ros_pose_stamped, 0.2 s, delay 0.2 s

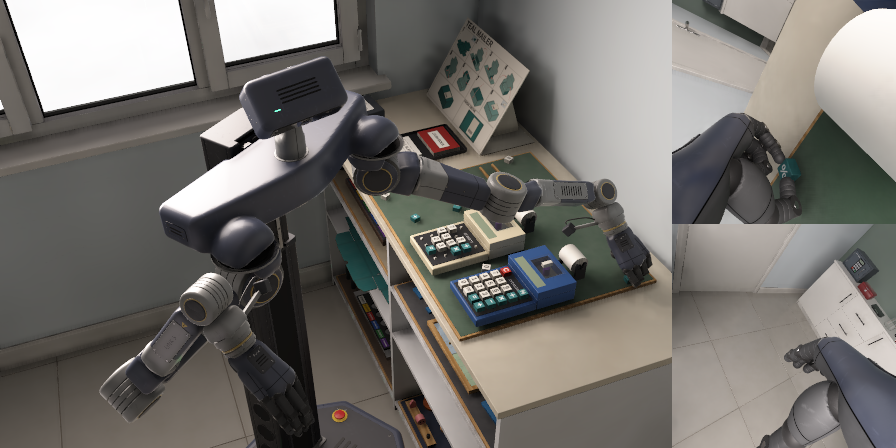R 276 -364 320, 1 0 -100, 100 1 1, 96, tips 15 -12 123, 21 106 124, 4 106 125, -13 107 122, -28 104 102. L 577 594 18, 26 27 -93, -73 68 0, 8, tips 18 -29 106, 18 -61 108, 7 -43 72, -10 -41 64, -21 -40 58. Base. Camera 940 -962 1406, -50 60 -62, 80 60 -7
right_pose: {position: {x: 0.2764, y: -0.3640, z: 0.3196}, orientation: {x: 0.705, y: 0.709, z: 0.002, w: 0.002}}
right_gripper: {position: 0.0960}
right_thumb: {thumb_x: 0.0149, thumb_y: -0.0120, thumb_z: 0.1231}
right_index: {index_x: 0.0211, index_y: 0.1057, index_z: 0.1242}
right_middle: {middle_x: 0.0039, middle_y: 0.1063, middle_z: 0.1253}
right_ring: {ring_x: -0.0125, ring_y: 0.1067, ring_z: 0.1216}
right_little: {little_x: -0.0281, little_y: 0.1044, little_z: 0.1022}
left_pose: {position: {x: 0.5770, y: 0.5943, z: 0.0180}, orientation: {x: -0.394, y: 0.899, z: 0.076, w: 0.175}}
left_gripper: {position: 0.0078}
left_thumb: {thumb_x: 0.0175, thumb_y: -0.0293, thumb_z: 0.1063}
left_index: {index_x: 0.0180, index_y: -0.0613, index_z: 0.1077}
left_middle: {middle_x: 0.0067, middle_y: -0.0431, middle_z: 0.0721}
left_ring: {ring_x: -0.0098, ring_y: -0.0405, ring_z: 0.0643}
left_little: {little_x: -0.0214, little_y: -0.0396, little_z: 0.0583}
base: {forward: 0.0000, left: 0.0000, turn_left: 0.000}

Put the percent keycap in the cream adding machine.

right_pose: {position: {x: 0.2763, y: -0.3639, z: 0.3197}, orientation: {x: 0.705, y: 0.709, z: 0.002, w: 0.002}}
left_pose: {position: {x: 0.5750, y: 0.5935, z: 0.0358}, orientation: {x: -0.402, y: 0.896, z: 0.078, w: 0.174}}
left_gripper: {position: 0.0000}
left_thumb: {thumb_x: 0.0184, thumb_y: -0.0362, thumb_z: 0.1033}
left_index: {index_x: 0.0196, index_y: -0.0522, index_z: 0.1037}
left_middle: {middle_x: 0.0067, middle_y: -0.0431, middle_z: 0.0681}
left_ring: {ring_x: -0.0098, ring_y: -0.0405, ring_z: 0.0599}
left_little: {little_x: -0.0205, little_y: -0.0401, little_z: 0.0547}
